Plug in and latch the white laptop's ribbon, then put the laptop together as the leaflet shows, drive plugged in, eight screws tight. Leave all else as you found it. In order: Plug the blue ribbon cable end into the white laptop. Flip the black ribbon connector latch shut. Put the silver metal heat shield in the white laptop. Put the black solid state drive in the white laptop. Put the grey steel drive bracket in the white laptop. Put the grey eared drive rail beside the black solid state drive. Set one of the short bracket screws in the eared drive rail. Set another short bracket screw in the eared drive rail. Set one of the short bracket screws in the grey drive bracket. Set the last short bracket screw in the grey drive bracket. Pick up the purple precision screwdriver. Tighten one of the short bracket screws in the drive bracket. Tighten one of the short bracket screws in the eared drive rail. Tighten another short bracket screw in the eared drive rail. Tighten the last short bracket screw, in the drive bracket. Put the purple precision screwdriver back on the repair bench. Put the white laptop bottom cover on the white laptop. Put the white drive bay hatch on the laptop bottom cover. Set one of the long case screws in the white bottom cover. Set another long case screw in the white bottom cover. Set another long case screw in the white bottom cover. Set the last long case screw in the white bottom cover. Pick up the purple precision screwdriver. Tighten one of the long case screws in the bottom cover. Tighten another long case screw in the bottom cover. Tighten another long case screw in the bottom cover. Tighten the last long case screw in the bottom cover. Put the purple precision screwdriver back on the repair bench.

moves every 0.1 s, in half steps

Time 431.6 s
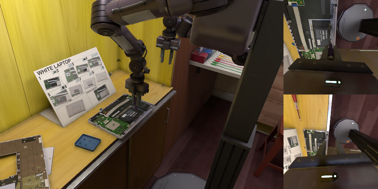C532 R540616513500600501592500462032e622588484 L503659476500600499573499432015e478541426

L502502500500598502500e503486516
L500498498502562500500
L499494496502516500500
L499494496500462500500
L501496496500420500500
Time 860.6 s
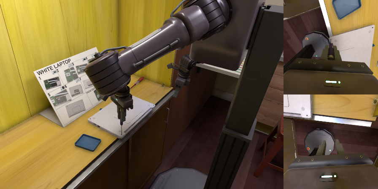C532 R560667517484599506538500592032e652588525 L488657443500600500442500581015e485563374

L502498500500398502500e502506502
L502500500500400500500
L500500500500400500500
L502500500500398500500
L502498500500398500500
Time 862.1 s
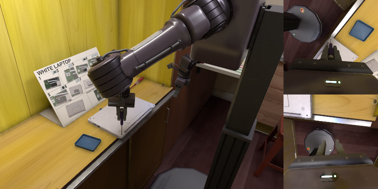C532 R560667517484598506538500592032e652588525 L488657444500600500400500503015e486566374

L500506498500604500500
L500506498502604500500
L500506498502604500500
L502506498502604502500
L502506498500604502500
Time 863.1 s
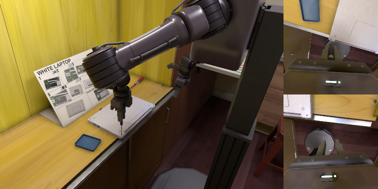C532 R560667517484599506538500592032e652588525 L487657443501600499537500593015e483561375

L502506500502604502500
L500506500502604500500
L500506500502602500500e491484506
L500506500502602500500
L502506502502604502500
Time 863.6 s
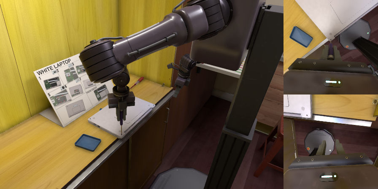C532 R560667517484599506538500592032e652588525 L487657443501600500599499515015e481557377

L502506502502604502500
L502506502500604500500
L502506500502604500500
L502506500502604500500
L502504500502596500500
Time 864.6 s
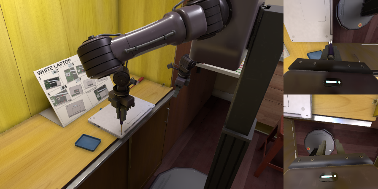C532 R560667517484599506538500592032e652588525 L487657443501600500584500445015e480555377

L502498498500400500500
L500498500500398502500
L502500498500398500500
L502500500500400500500
L502500500500400500500
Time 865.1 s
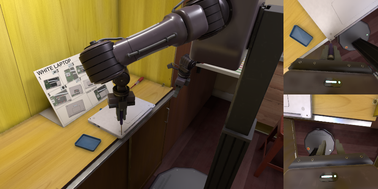C532 R560667517484599506538500592032e652588525 L487657443500600500596500528015e481557376

L502500500500398500500
L502500498500398500500
L503498497498398500500e502506500
L502498500498400500500
L502500502500400500500
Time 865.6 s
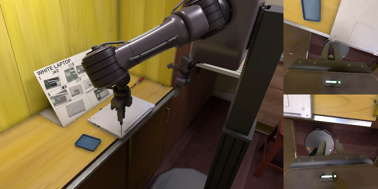C532 R560667516484599506538500592032e652588525 L487657443500600500524500597015e483560375

L504500499500398500500
L504498499500398502500
L502498500500400502500
L502500500500400500500
L502500500500398500500e500504502
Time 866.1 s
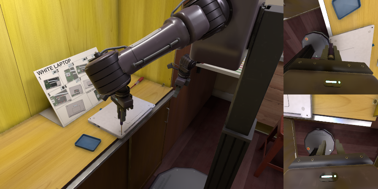C532 R560667516484599506538500592032e652588525 L488657443500600500434500575015e485563374

L502500500500398500500
L500498502500398500500
L502500500500400500500
L504500499500400500500
L502498500500398500500
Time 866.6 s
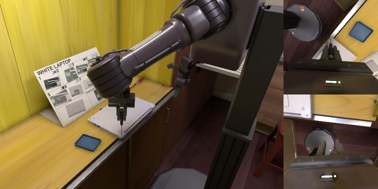C532 R560667516484599506538500592032e652588525 L488657443500600500401500489015e486565373

L502500500500404500500
L502504500500442500500
L502506500500480500500
hold
hold
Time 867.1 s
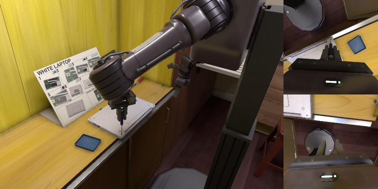C532 R560667516484598506538500592032e652588525 L488657444500600500411500455015e487567373

L500506500500544500500
L502506498502586500500
L502506498502602500500e492486500
L502506498500604500500
L502506500500604500500
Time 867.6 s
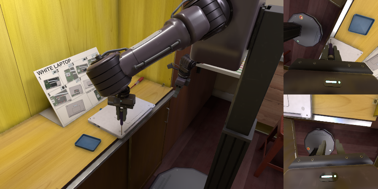C532 R560668516484599506538500592032e652588525 L488657443500600500405500531015e485565374

L502506498500604500500
L502506498502604500500
L502506498502604500500
L502506500500604500500
L502506500500604500500e491488506
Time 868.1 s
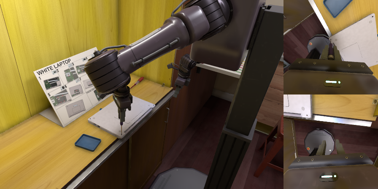C532 R560667516484598506538500592032e652588525 L488657443500600499471501596015e484563375

L502506498502604500500
L502506498502604500500
L502506500500604500500
L502506500500604500500
L502506498502604500500
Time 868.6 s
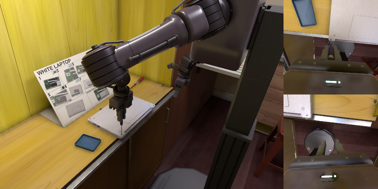C532 R560667517484599506538500592032e652588525 L487657443500600499561500579015e482560376

L502506498502604500500e493486504
L502506500500604500500
L502506500500604500500
L502506500502604500500
L502506498502604500500
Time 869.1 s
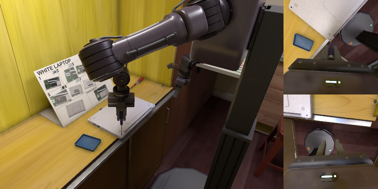C532 R560667517484599506538500592032e652588525 L487657444500600500600500495015e481557377

L502506500502604500500
L502506500500604500500
L502506500500604500500
L502504500502596500500e493484508
L502500498502562500500
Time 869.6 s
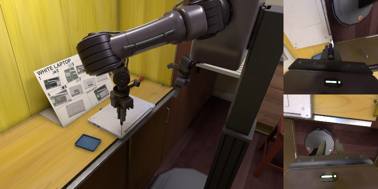C532 R560667517484599506538500592032e652588525 L488657444500600500559500419015e479553379

L502496500500516500500
L502494500500462500500
L500496500500422502500
L502498498500404502500
L502500498500400500500
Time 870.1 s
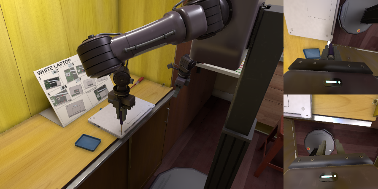C532 R560667517484599506538500592032e652588525 L487657444500600500592500462015e480554378

L502500498500398500500
L500500498500398500500
L502500500500400500500
L502498500500400500500
L502498500500398502500e502504498
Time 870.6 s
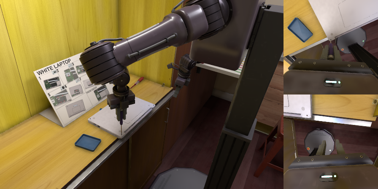C532 R560667517484599506538500592032e652588525 L487657443500600500584500554015e482558376

L504500499500398502500
L502500500500400500500
L502500498500400500500
L502498498500398500500
L502498500500398500500
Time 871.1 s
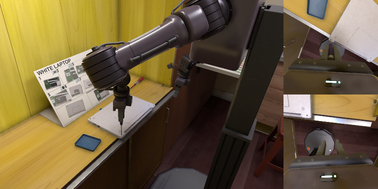C532 R560667516484599506538500592032e652588525 L487657443500600500505500600015e483560375

L502500500500400500500
L504500499500398500500
L502498500500398500500e502506502
L502498500500400500500
L502500502500400500500
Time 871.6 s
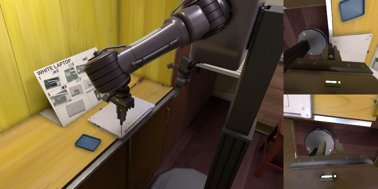C532 R560667516484599506538500592032e652588525 L487657443500600500421500561015e485562374

L504500501500398500500
L502500500500398500500
L502500500500398500500
L502498500500398500500
L502498500500406500500e502506502
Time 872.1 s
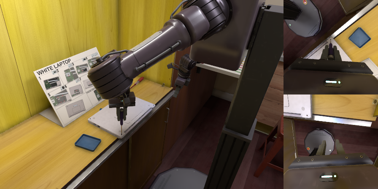C532 R560667516484599506538500592032e652588525 L488657443500600500404500471015e487566373

L502502502500442500500
L502506502500480500500
hold
hold
L502506498502542500500
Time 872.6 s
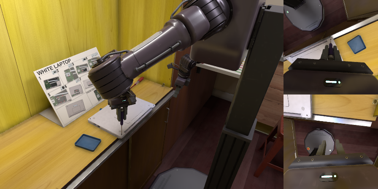C532 R560667516484599506538500592032e652588525 L488657444500600500409499458015e487566374

L502506498502586500500
L502506498500602500500
L502506500500602500500
L502506498500604500500
L502506498500604500500e491486504
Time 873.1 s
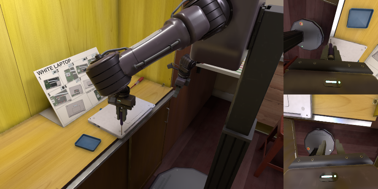C532 R560668517484599506538500592032e652588525 L488657444500600500413500549015e485564374

L502506498500604500500
L502506498500604500500
L502506498500604500500
L502506498502604500500
L500506498502604500500
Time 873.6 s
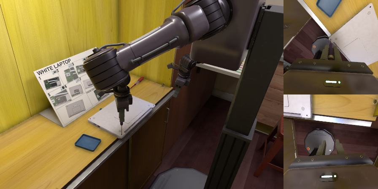C532 R560667517484599506538500592032e652588525 L488657443501600500480500598015e483561375

L500506498500604502500
L500506500500604502500
L500506500500604502500e491486506
L500506498502604500500
L500506498502604500500
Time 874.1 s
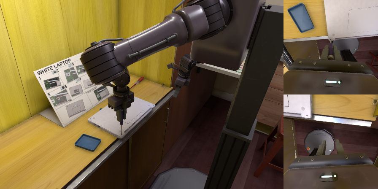C532 R560667517484599506538500592032e652588525 L487657443501600500575500566015e482558376

L500504500502604502500
L502504500500602502500
L500506500500602502500
L500506500502604500500
L500506500502604500500e493488508
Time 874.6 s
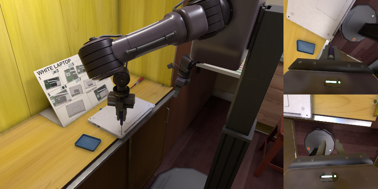C532 R560667517484598506538500592032e652588525 L487657443501600499597499476015e480556378

L502506500502604500500
L502506500502604502500
L502504500502596502500
L502500500500562500500
L500496500500516500500
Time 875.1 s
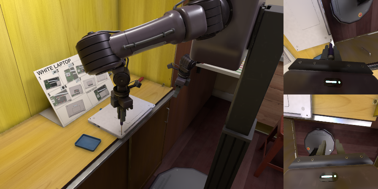C532 R560668517484599506538500592032e652588525 L487657444500600499556499417015e479553379

L502494500502462500500
L502496500500420500500
L502498498500404500500e503506495
L502500498500400500500
L502500500500398502500
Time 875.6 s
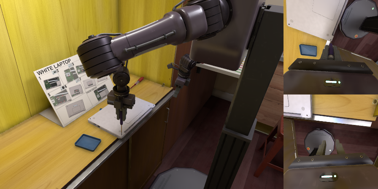C532 R560667516484599506538500592032e652588525 L487657444501600500596500471015e480554377

L502500500500400500500
L502498498500400500500
L502500498500398500500
L502500500500398500500
L502498500500400500500e502506502
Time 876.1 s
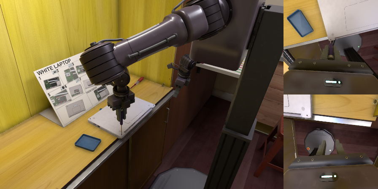C532 R560667516484599506538500592032e652588525 L487657443500600500579499562015e482558376

L502498500498400500500
L502500500498398500500
L502500500500398500500
L504500499500400502500
L504500499500400500500
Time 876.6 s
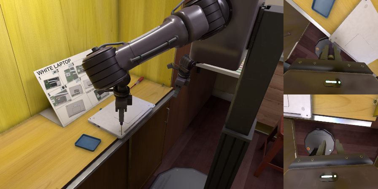C532 R560667516484599506538500592032e652588525 L488657443500600500486500599015e483560375

L502498500500398500500
L502498500500398500500e502504500
L502500500500400500500
L502500500500400500500
L502500500500400500500
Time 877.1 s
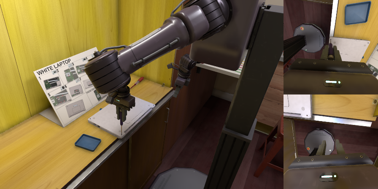C532 R560667517484599506538500592032e652588525 L488657443500600500411500545015e485563374

L502498500500398500500
L502498500500398500500
L502500502500400500500
L502500502500406500500
L502502500500440500500
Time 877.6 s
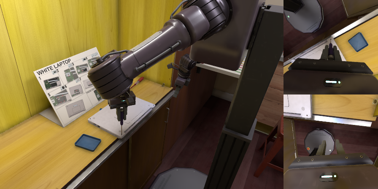C532 R560667517484599506538500592032e652588525 L488657444500600500409500458015e487566373

L502506498
hold
hold
hold
L502506500500542500500e493492506
L502506498500586500500
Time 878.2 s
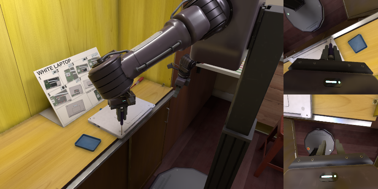C532 R560667517484599506538500592032e652588525 L488657444500600500406500466015e486566373

L502506498500602500500
L502506498500602500500
L502506498500604502500
L502506498500604502500
L500506498500604500500
